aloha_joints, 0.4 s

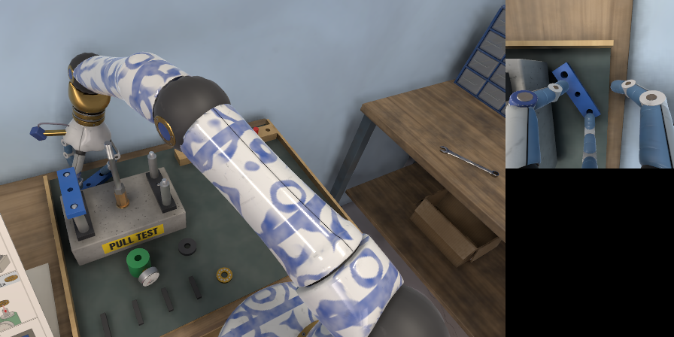R joints -19 67 -4 47 19 62 39, 665 248 826, 0 24 -97, 86 -49 -12, 68, tips 0 -44 147, 38 22 147, -33 19 146. Torso joints 516. Base. Camera 42 229 1453, 56 -40 -73, -47 -88 11
[-0.323, 1.175, -0.061, 0.828, 0.330, 1.087, 0.685, 0.48, 0.000, -0.044, 0.147, 0.038, 0.022, 0.147, -0.033, 0.019, 0.146, 0.516, 0.000, 0.000, 0.000]

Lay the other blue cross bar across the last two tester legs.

[-0.332, 1.187, -0.069, 0.782, 0.291, 1.139, 0.632, 0.37, 0.000, -0.033, 0.147, 0.028, 0.016, 0.147, -0.032, 0.018, 0.147, 0.516, 0.000, 0.000, 0.000]
